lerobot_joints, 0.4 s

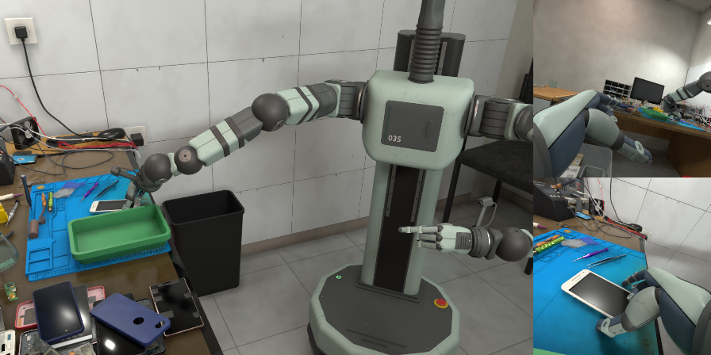R joints 101 17 -39 49 20 -52 120, 502 -654 13, 27 -45 -85, -86 -51 0, 48, tips 14 -2 104, 13 81 104, 6 37 62, -8 34 55. L joints 105 40 21 107 -63 -11 -30, 462 54 91, -20 -95 -22, -87 28 -41, 61, tips 13 11 103, 13 -89 104, 5 -36 63, -8 -33 56. Torso joints 562. Camera 1339 74 622, -83 -33 -45, -38 93 1
{"right_j1.pos": 100.8, "right_j2.pos": 17.0, "right_j3.pos": -39.0, "right_j4.pos": 48.6, "right_j5.pos": 19.7, "right_j6.pos": -52.2, "right_j7.pos": 119.7, "right_grip.pos": 60, "right_thumb_x.pos": 14.3, "right_thumb_y.pos": -1.6, "right_thumb_z.pos": 103.7, "right_index_x.pos": 12.7, "right_index_y.pos": 81.2, "right_index_z.pos": 104.3, "right_middle_x.pos": 5.6, "right_middle_y.pos": 36.9, "right_middle_z.pos": 61.8, "right_ring_x.pos": -8.5, "right_ring_y.pos": 33.5, "right_ring_z.pos": 55.0, "left_j1.pos": 105.2, "left_j2.pos": 39.8, "left_j3.pos": 20.9, "left_j4.pos": 106.8, "left_j5.pos": -63.5, "left_j6.pos": -11.3, "left_j7.pos": -29.6, "left_grip.pos": 75, "left_thumb_x.pos": 12.7, "left_thumb_y.pos": 10.6, "left_thumb_z.pos": 103.2, "left_index_x.pos": 12.6, "left_index_y.pos": -88.8, "left_index_z.pos": 103.8, "left_middle_x.pos": 5.0, "left_middle_y.pos": -36.4, "left_middle_z.pos": 62.7, "left_ring_x.pos": -8.4, "left_ring_y.pos": -33.4, "left_ring_z.pos": 55.9, "t1.pos": 561.7}

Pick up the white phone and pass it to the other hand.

{"right_j1.pos": 100.6, "right_j2.pos": 17.2, "right_j3.pos": -39.2, "right_j4.pos": 48.0, "right_j5.pos": 19.7, "right_j6.pos": -52.8, "right_j7.pos": 119.5, "right_grip.pos": 50, "right_thumb_x.pos": 12.9, "right_thumb_y.pos": 3.3, "right_thumb_z.pos": 97.3, "right_index_x.pos": 12.7, "right_index_y.pos": 75.3, "right_index_z.pos": 98.2, "right_middle_x.pos": 5.6, "right_middle_y.pos": 36.7, "right_middle_z.pos": 61.6, "right_ring_x.pos": -8.5, "right_ring_y.pos": 33.5, "right_ring_z.pos": 55.2, "left_j1.pos": 105.3, "left_j2.pos": 39.8, "left_j3.pos": 20.9, "left_j4.pos": 106.8, "left_j5.pos": -63.5, "left_j6.pos": -11.3, "left_j7.pos": -29.6, "left_grip.pos": 75, "left_thumb_x.pos": 12.6, "left_thumb_y.pos": 10.3, "left_thumb_z.pos": 103.3, "left_index_x.pos": 12.5, "left_index_y.pos": -89.0, "left_index_z.pos": 104.2, "left_middle_x.pos": 5.1, "left_middle_y.pos": -36.2, "left_middle_z.pos": 63.3, "left_ring_x.pos": -8.3, "left_ring_y.pos": -33.1, "left_ring_z.pos": 56.4, "t1.pos": 561.4}
